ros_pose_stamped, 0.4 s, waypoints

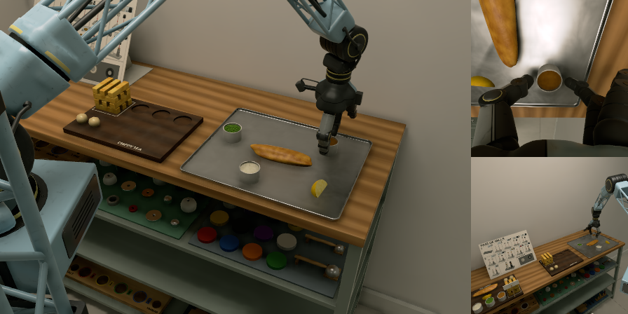R 637 -555 910, 3 -1 -100, 94 -34 3, 60, tips 0 -43 176, 30 123 159, 0 40 178, -30 122 159. Camera -404 -406 1600, 80 8 -60, 10 -99 1
pose: {position: {x: 0.6368, y: -0.5550, z: 0.9097}, orientation: {x: 0.820, y: 0.573, z: 0.011, w: 0.013}}
gripper: {position: 0.0603}
thumb: {thumb_x: 0.0000, thumb_y: -0.0433, thumb_z: 0.1760}
index: {index_x: 0.0303, index_y: 0.1227, index_z: 0.1589}
middle: {middle_x: 0.0000, middle_y: 0.0403, middle_z: 0.1783}
ring: {ring_x: -0.0303, ring_y: 0.1220, ring_z: 0.1594}

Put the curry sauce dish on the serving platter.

pose: {position: {x: 0.6368, y: -0.5551, z: 0.8974}, orientation: {x: 0.820, y: 0.573, z: 0.011, w: 0.014}}
gripper: {position: 0.0605}
thumb: {thumb_x: 0.0000, thumb_y: -0.0428, thumb_z: 0.1759}
index: {index_x: 0.0303, index_y: 0.1252, index_z: 0.1564}
middle: {middle_x: 0.0000, middle_y: 0.0405, middle_z: 0.1784}
ring: {ring_x: -0.0303, ring_y: 0.1250, ring_z: 0.1565}
